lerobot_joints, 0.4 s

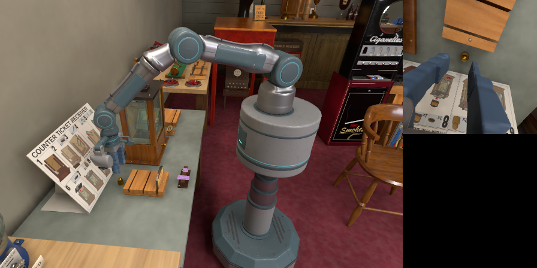R joints -13 69 64 0 46 22, 706 159 93, -1 -1 -100, 14 99 -1, 38. Torso joints 243. Base. Camera 414 949 743, -6 -85 -52, -100 5 2
{"j1.pos": -13.4, "j2.pos": 69.5, "j3.pos": 64.2, "j4.pos": -0.5, "j5.pos": 46.4, "j6.pos": 21.7, "grip.pos": 42, "t1.pos": 243.1, "forward.pos": 0.0, "left.pos": 0.0, "turn_left.pos": 0.0}

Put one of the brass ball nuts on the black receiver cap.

{"j1.pos": -13.4, "j2.pos": 72.4, "j3.pos": 62.4, "j4.pos": -0.2, "j5.pos": 44.9, "j6.pos": 21.5, "grip.pos": 42, "t1.pos": 243.2, "forward.pos": -0.1, "left.pos": -0.1, "turn_left.pos": 0.0}
